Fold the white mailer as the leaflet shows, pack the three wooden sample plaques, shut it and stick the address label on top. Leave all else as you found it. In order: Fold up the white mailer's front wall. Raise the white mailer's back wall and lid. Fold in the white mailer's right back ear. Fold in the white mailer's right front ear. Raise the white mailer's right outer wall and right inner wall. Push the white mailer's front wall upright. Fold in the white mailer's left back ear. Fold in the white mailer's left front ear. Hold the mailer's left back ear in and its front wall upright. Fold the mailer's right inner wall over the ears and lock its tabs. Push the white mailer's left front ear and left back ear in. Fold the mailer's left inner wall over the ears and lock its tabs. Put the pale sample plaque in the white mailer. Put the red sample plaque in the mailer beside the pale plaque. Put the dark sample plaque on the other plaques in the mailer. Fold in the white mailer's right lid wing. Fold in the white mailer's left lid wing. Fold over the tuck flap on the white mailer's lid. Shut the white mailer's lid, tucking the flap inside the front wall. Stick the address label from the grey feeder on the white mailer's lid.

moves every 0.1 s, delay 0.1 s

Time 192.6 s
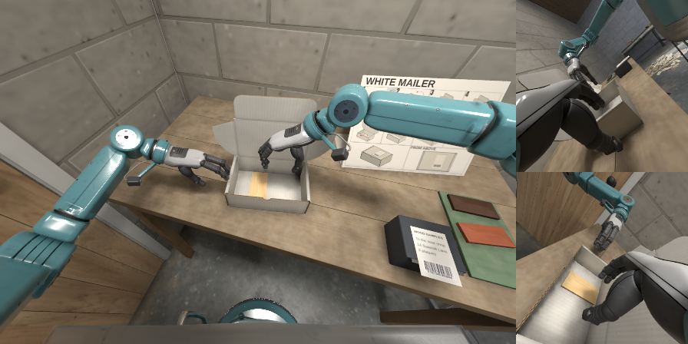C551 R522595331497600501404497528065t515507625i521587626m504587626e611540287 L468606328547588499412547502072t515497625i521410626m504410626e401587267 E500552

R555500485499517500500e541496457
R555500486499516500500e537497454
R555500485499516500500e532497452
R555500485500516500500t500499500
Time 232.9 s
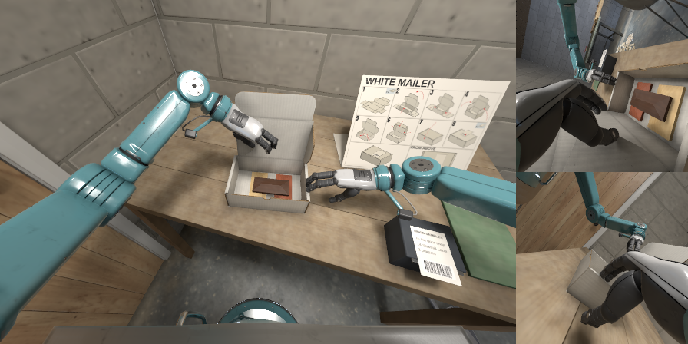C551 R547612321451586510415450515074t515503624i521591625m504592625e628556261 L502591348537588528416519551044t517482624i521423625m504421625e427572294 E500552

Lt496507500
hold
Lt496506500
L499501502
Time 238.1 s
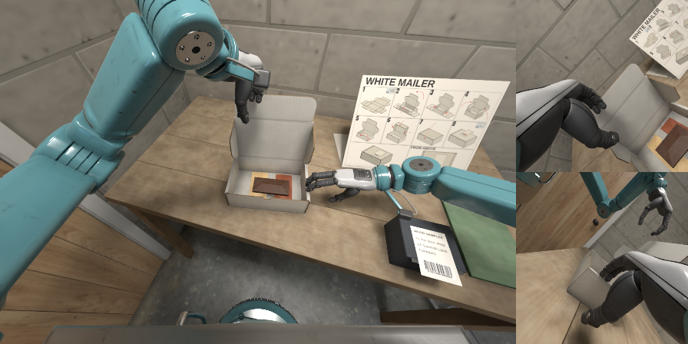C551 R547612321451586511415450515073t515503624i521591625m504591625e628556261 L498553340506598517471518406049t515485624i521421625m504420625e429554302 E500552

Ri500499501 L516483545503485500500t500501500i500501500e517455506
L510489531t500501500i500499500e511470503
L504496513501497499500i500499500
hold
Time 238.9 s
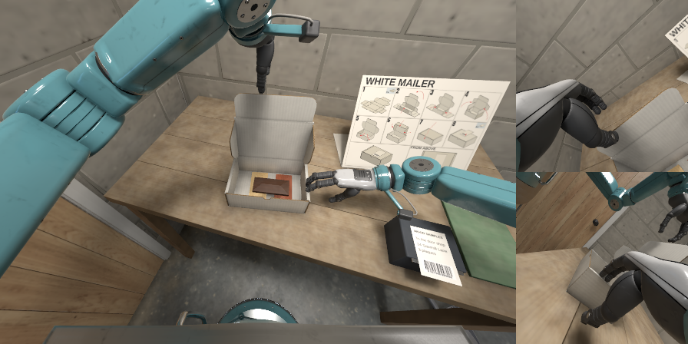C551 R547612321451586511415450515073t515503624i521591626m504591625e628556261 L504547356502598520490521403047t515484624i521423625m504422625e436537305 E500552

Rm500482499 L500517502t500498500i500502500m500502500e493502499
L501513501t500496500i500505500m500505500
Ri500499499 L501513502t500497500
L500512502i500505500m500505500
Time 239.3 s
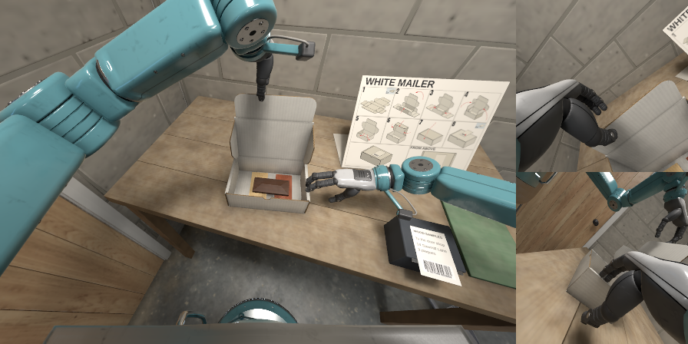C551 R547612321451586511415450515073t515503624i521591626m504591625e628557261 L504552356502598520490520403040t515480624i521426625m504425625e434538305 E500552

L500512501t500497500i500505500m500505500
L500512501t500497500i500504500m500505500
L501512502t500497500i500505500m500505500
L501511502t500497500i500504500m500505500
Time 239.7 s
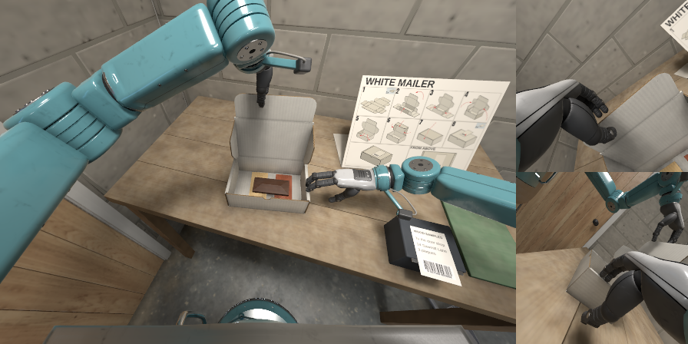C551 R547612321451586511415450515073t515503624i521590625m504591625e628557261 L503558356502598520490520403028t515476624i521433625m504432625e433542304 E500552

Ri500500501 L501508501t500497500
Rm499483499 L500504501t500497500
Lt500496500m500501500
Lt500494499i500505499m500502499
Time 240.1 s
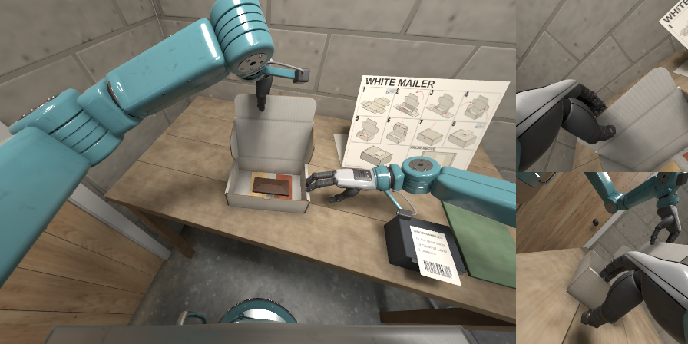C551 R547612321451586511415450515073t515503624i521591626m504591625e628557261 L503560356502598520490521403021t516472624i521436625m504436625e433543304 E500552

Lt500499500i500502500m500502500
Lt500497500i500504500m500504500
Li500503501m500504501
Lt500497500i500504500m500504500
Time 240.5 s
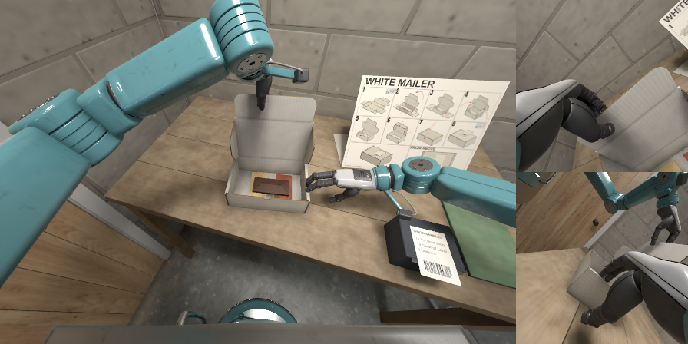C551 R547612321451586510415450515073t515503624i521591626m504591625e628557261 L503560356502598520490520403015t516469624i521439625m504438625e433543304 E500552

Lt499497500i500505500m500505500
Lt499497501i500506500m500505500
Lt500497500i500505500m500505500
Lt500496500i500505500m500505500
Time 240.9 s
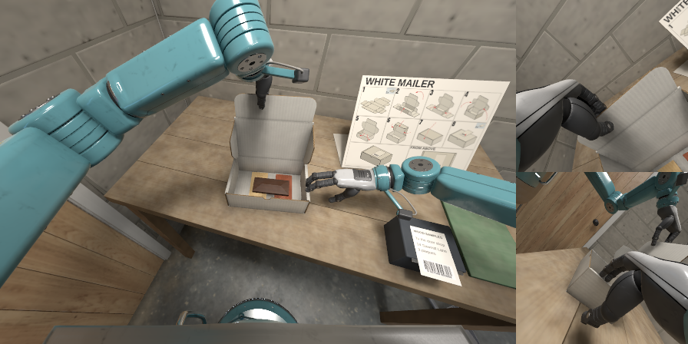C551 R547612321451586510415450515073t515503624i521591626m504591625e628557261 L503560356502598520490520403005t515465624i521446626m504445625e433543304 E500552

Lt500495500m500504500
Lt500498500i500503499m500501500
Lt502484494i499512495m500505497
Lt504470485i498520489m501510494
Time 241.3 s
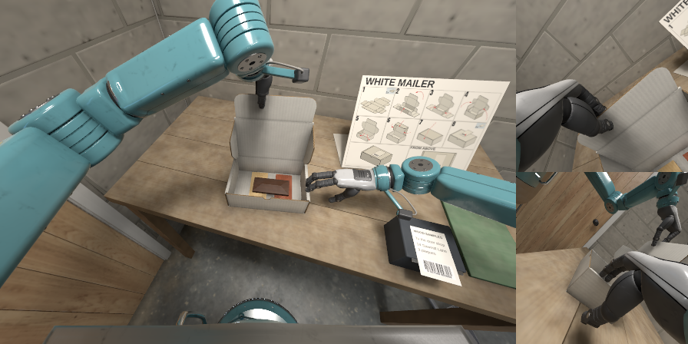C551 R547612321451586510415450515073t515503624i521591626m504591625e628557261 L503560356502598520490521403001t515464625i521448626m504448626e433543304 E500552

Lt505464480i497524486m501512492
Lt505466481
Lt505466481i497525486m500513493
Ri500499499
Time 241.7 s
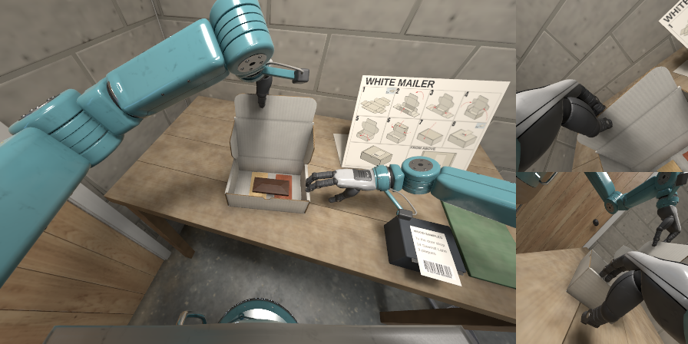C551 R547612321451586510415450515073t515503624i521591626m504591625e628557261 L503560356502598520490520403000t515460624i521449625m505449625e433543304 E500552

Rm500483499
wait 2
R502513500
Ri501499501
hold
L500499502
hold
Rm499483500
Ri499500500
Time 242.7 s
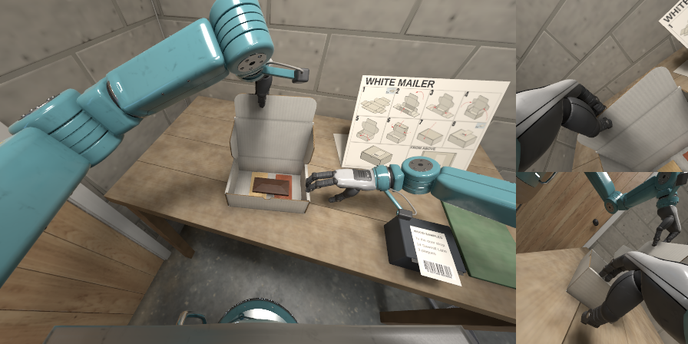C551 R547612321451586510415450515073t515503624i522591625m504591625e628557261 L503560356502598520490520403000t515461624i521449625m504449625e433543304 E500552

hold
L500500500504500500500
L500500499511500499500
L500501497517500498500
L500501497518500498500
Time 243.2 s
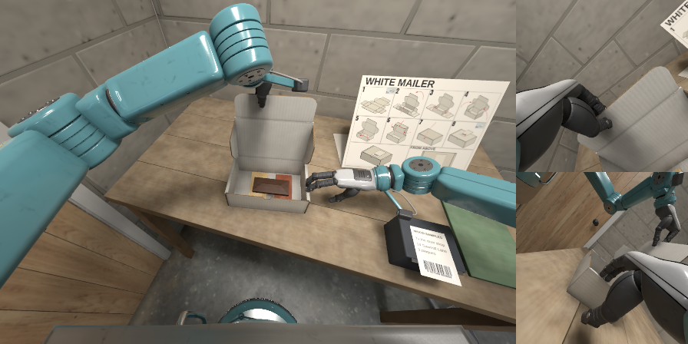C551 R547612321451586511415450515073t515503624i521591625m504591625e628557261 L503560355503594534491534406000t515461624i522449625m504449625e430545303 E500552

L500502497518500498500e489507498
Ri500499500 L500502498518500498500
L500503498519500498500
L500504498519500498500
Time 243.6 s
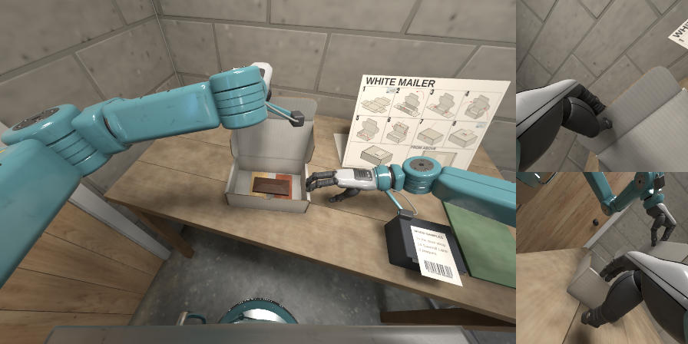C551 R547611320451586511415450515073t515503624i521591625m504591625e628556261 L503560354506582557492557418000t515461624i522449625m504449625e426549302 E500552

L499507496519500498500
L499511493518500498500
L499517492517500498500
L500524495516500499500e498519494
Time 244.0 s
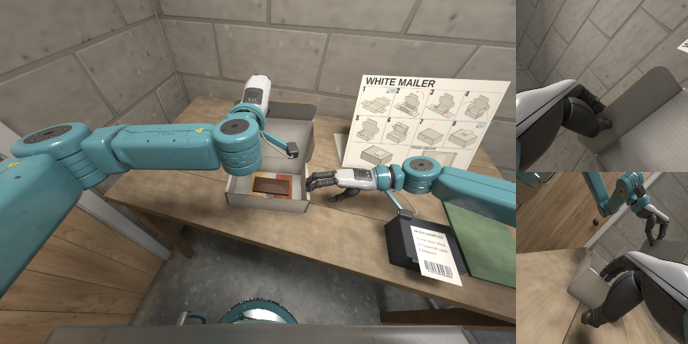C551 R547612321451586511415450515073t515503624i521591625m504591625e628556261 L503561352508567574494574434000t515461623i522449625m504449625e425554301 E500552

Ri501499501 L500530502514500499500e500518494
Rm501483500 L501533510513500500500t505468483i497527486m501515491
L502533516512500500500
L502531520511500500500
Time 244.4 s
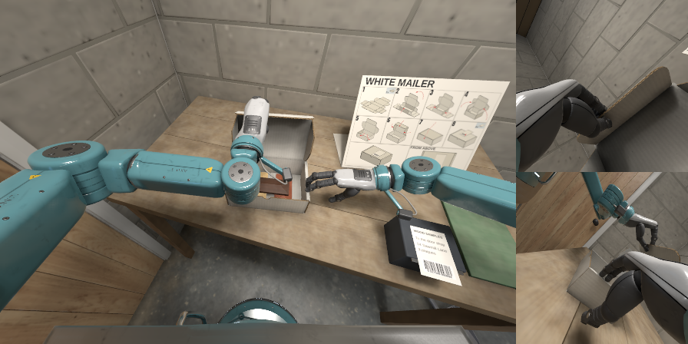C551 R547612321451586511415450515074t515503624i522591626m504591625e628556261 L503569353509548587495588452000t515461623i521449625m505449625e424561299 E500552

Ri500498500m500482499 L503529521510500499500t504466482i497525486m499512493
L503529521509500499500
L502525516506500500500e511509498
Lt504464481
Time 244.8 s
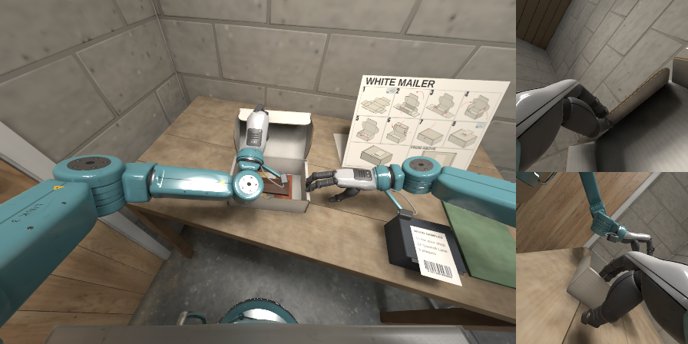C551 R547612321451586511415450515073t515503624i522591626m504591625e628556261 L504577361510532594497595468000t516462624i521450625m509449625e428567297 E500552

Ri499499499
hold
hold
L500497493490499502500
L499485485482499503500t504472488i497519491m497510495
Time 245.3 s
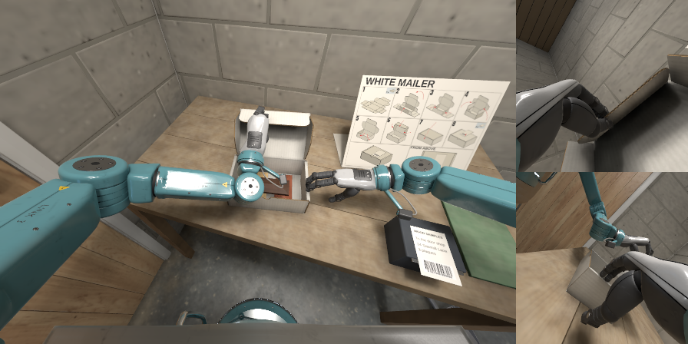C551 R547612321451586511415450515073t515503624i521591625m504591625e628557261 L504578362510530595497595470000t516462624i522450625m508449625e429568297 E500552

L498481482480500503500t501490497i499506498m498504499
L499485484482500503500t500501500i500499500m500499500e492484505
Ri500499501 L499489487485500503500i500499500m501498500e496485504
Rm499482500 L499491489487500502500t500498500i500501500m501500500e498489503
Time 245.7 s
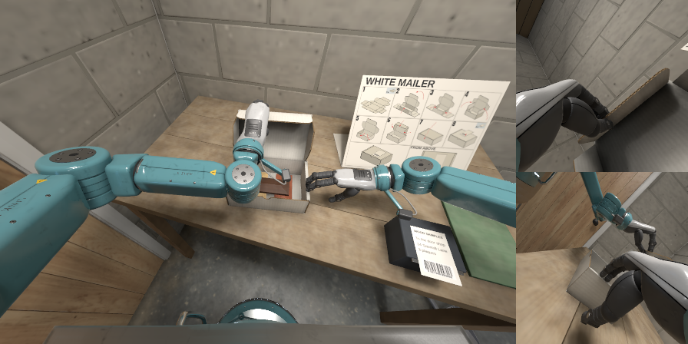C551 R547612321451586511415450515073t515503624i521591625m504591625e628556261 L503570354508553584495585447001t515464625i522449626m508448625e424561299 E500552

L499492491489500501500t500499500i500501500m501500500e499492503
L500493492489500501500t500501499i500495499m500496500e501492503
L500492493490500501500t500508499i500487499m500489500
Rm500482499 L500491491490500501500t500501499i500490499m498496500
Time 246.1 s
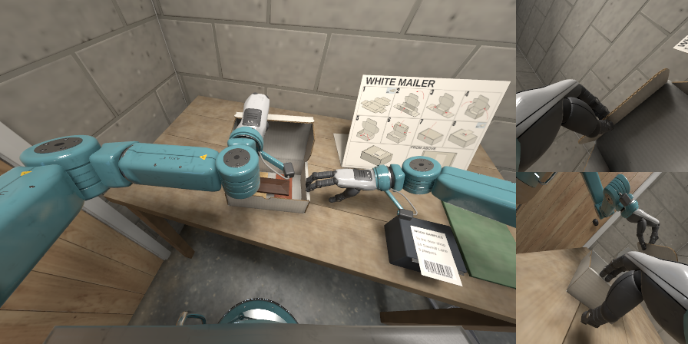C551 R547612320451586511415450515073t515503624i521591626m504591625e628556261 L503567349508565576494576436002t515465625i522448626m509447625e424558299 E500552

L499491489490500502500t500504500i499492499m498495500
L499491489491500502500t500503500i499496500m498496500
L499490489491500501500t500509500i500492500m498490500
L500489490490500501500t500503500i500497501m498495500
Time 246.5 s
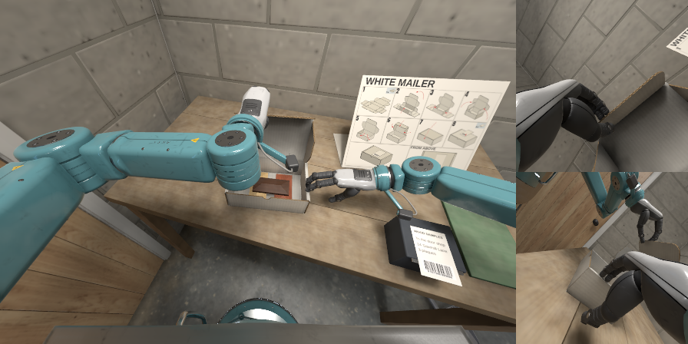C551 R547612321451586511415450515073t515503624i521591626m504591625e628556261 L502563343506575565492566425019t515470624i521436625m506437625e425554301 E500552

L502488497489499501500t500507500i500494500m498493500
Ri501499500 L504486507488499502500t500503500i500497500m499497500
L507484518487500502500t500507500i500493500m499493500
L509482526486500501500t500503500i500497500m500497500e514479506
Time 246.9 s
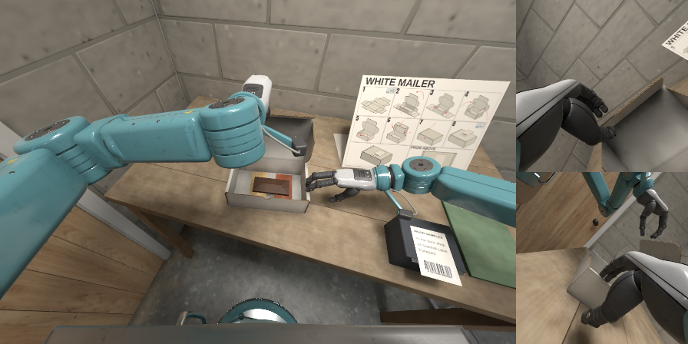C551 R547612321451586511415450515073t515503624i521591626m504591625e628556261 L503558343505585552491552415032t515477624i521429625m504430625e429549303 E500552

L510485530485500501500t500507500i500494500m500493500
L510490531485500502500t500503500i500498500m500498500
L508501531485500501500t500506500i500494500m500494500
L505511531485500501500t500502500i500498500m500498500
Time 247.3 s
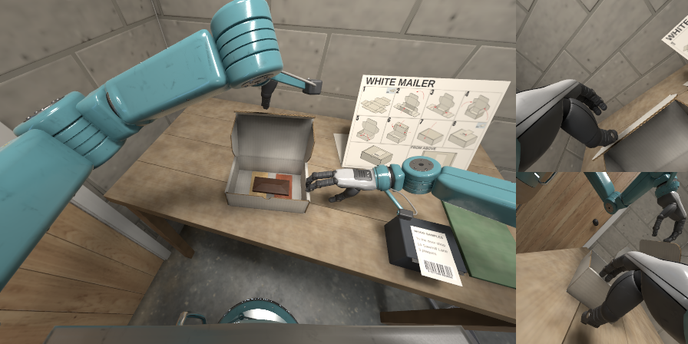C551 R547611321451586511415450515073t515503624i521591626m504591625e628556261 L507553352503594535491535407043t515482624i521424625m504424625e435543304 E500552

L503518532485500501500t500506500i500494500m500494500
L503519531486500501500
Ri500499499 L502513520492500501500
L501506509
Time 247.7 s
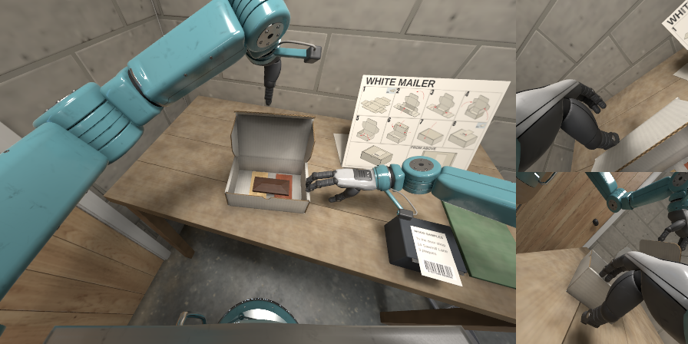C551 R547611321451586511415450515073t515503624i521591625m504591625e628556261 L508559365501599511490511401055t515488624i521418625m504418625e444540305 E500552

hold
Rm500483499
Ri499500501 L500501502500500500500
hold
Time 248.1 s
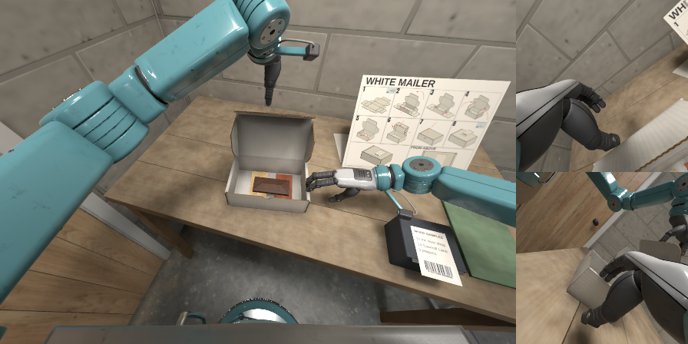C551 R547612321451586511415450515073t515503624i521590625m504591625e628556261 L508559365501599511490511401056t515489624i521418625m504417625e444541305 E500552

L500504498
L500509492499500500500
L500512486
L499513482e489508499
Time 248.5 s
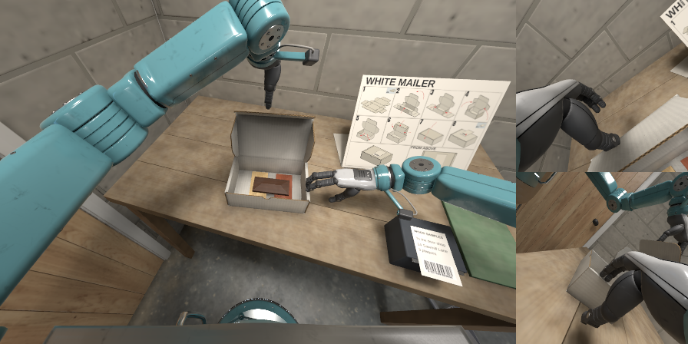C551 R547612321451586511415450515073t515503624i521591625m504591625e628556261 L508561363501599510490510401056t515489624i521418625m504417625e444542305 E500552

Ri500499500 L498513479501501500500
L497513476502501500500
L497514474503500500500
L497514473504500500500t500501501
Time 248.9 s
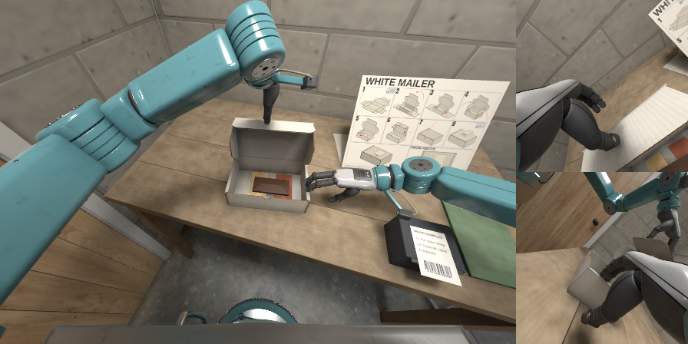C551 R547612321451586511415450515073t515503624i521591625m504591625e628557261 L507567352502599514490514401056t515489624i521418625m504417625e437548304 E500552

L497515474506500500500
L497517474506500500500
L497518475507500499500
Ri501500500 L498518475507500499500t499501500
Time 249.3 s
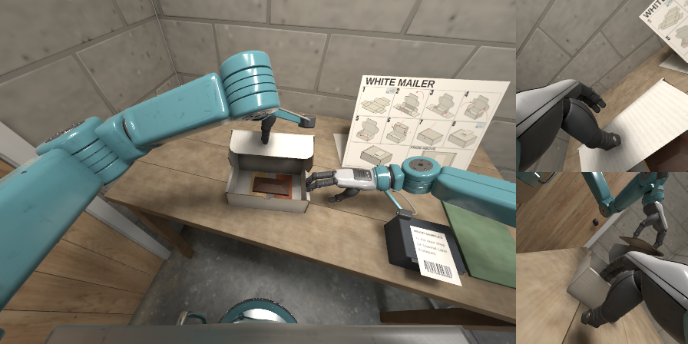C551 R547612321451586511415450515073t515503624i521591625m504591625e628557261 L506573340503597523490523403056t516489625i521418625m504417625e432555302 E500552

L498514480505500500500
L499508491
Ri500499500
Rm499482500
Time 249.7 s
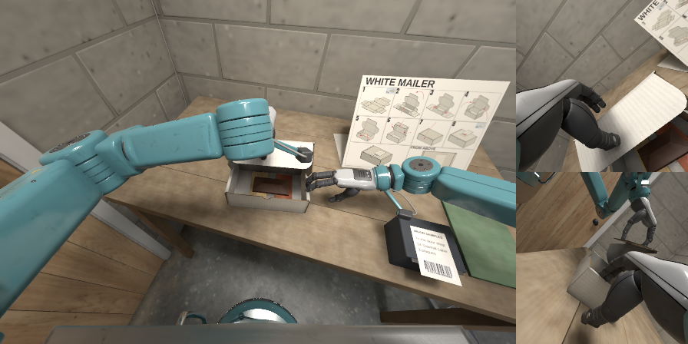C551 R547612321451586511415450515073t515503624i522591625m504591625e628557261 L505576335503596528490528405057t515489625i521418625m504417625e431558301 E500552

L501502502500500500500
Lt499501499e499497501
hold
hold
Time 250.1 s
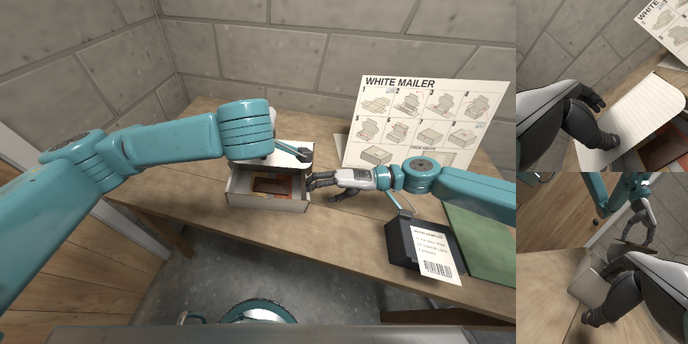C551 R547612321451586511415450515073t515503624i521591625m504591625e628556261 L505576335503596528490528404057t515489624i521418625m504417625e431557301 E500552

L500503500501500500500t500501500
L499512492504500500500
Rm500482499 L498523484507500499500
L498529483510500499500
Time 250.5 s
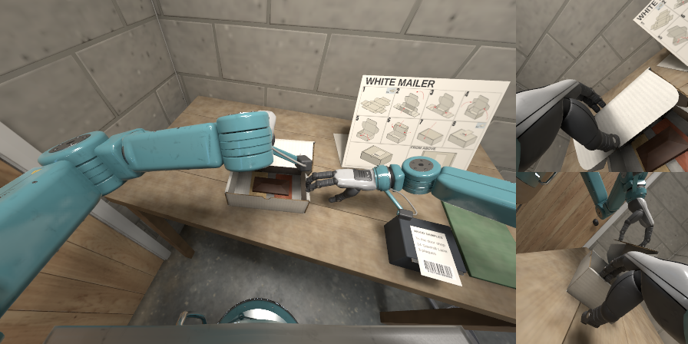C551 R547612321451586511415450515073t515503624i521591625m504591625e628556261 L505579333503595531490531406057t514490624i521417625m504417625e430558301 E500552

L498530486511500499500
L499530490512500499500t501500500
Ri500499501 L500528494511500499500e496514493
L500519498507500499500t501500501
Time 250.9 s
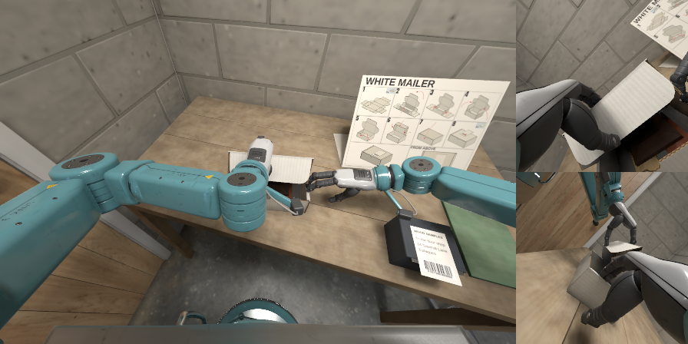C551 R547612321451586511415450515073t515503624i521591625m504591625e628556261 L505590327505589546491546412058t515490624i521417625m504417625e428567297 E500552

hold
Lt501499501
L500502502
Li500501500
Ri500499499 L500503502496500501500t500494500i500505500m500502500
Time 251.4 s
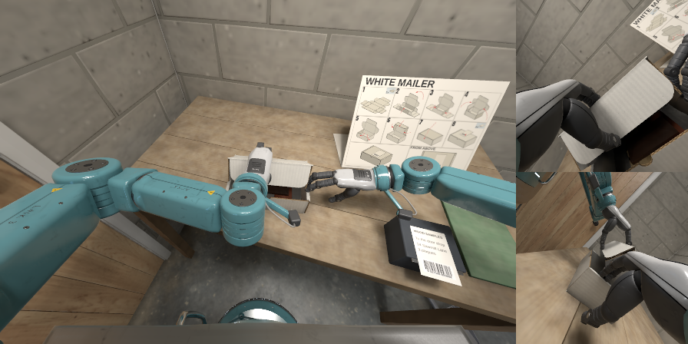C551 R547612321451586511415450515073t515503624i521591626m504591625e628557261 L504593327505587550491550414058t515490625i521417625m504417625e428569296 E500552

L500505503490500502500t500494499
L501506502486500502500m500503500
L501508501487500501500
L500511500492500501500
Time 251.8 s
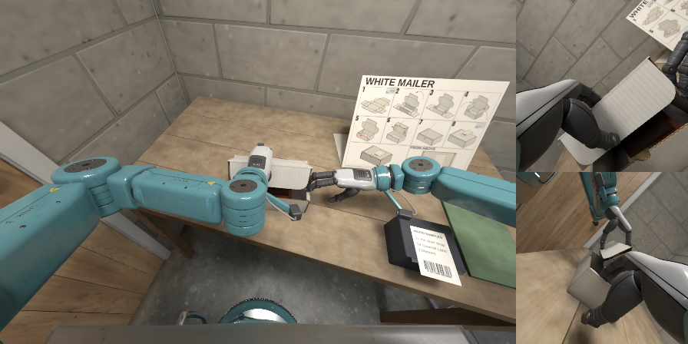C551 R547612321451586511415450515073t515503624i521591625m504591625e628557261 L504594326504592540490540409054t515488624i521419625m504418625e428568296 E500552

L500515499
L500515498497500500500
Rm501482500 L500512498493500501500
L499509499488500502500e500497502
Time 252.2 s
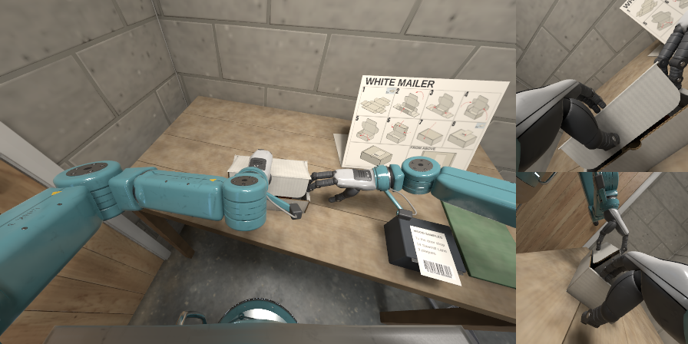C551 R547612321451586511415450515073t515503624i521591625m504591625e628557261 L504598325503594533490533406053t515488624i521420625m504419625e428570295 E500552

Ri499499501 L499507500484500502500
L500506499483500502500t500499500m500501500
L500506498485500502500t500502500i500499500
Ri500499500m499482499 L500507497487500502500t500503500m500501500
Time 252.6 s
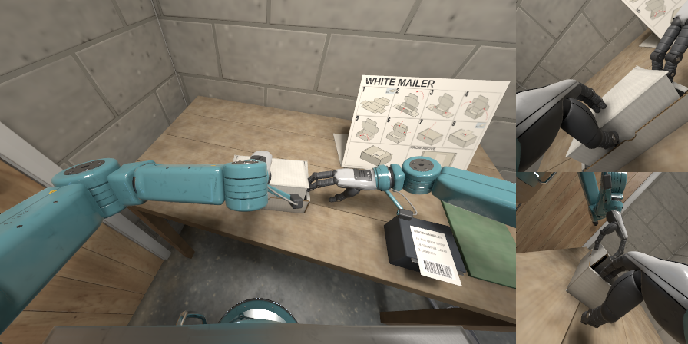C551 R547612321451586511415449515073t515503624i521591626m505591626e628556261 L504600323502599515490515402050t515485624i521421625m504418625e428569296 E500552

L499509497487500501500t500504500i500499500m500501500
Rm499482498 L499511496486501502500t500502500i500501500
L499513496485501502500t500502500i500501500m500502500
L500511497485500502500t500506500i500496500m500498500
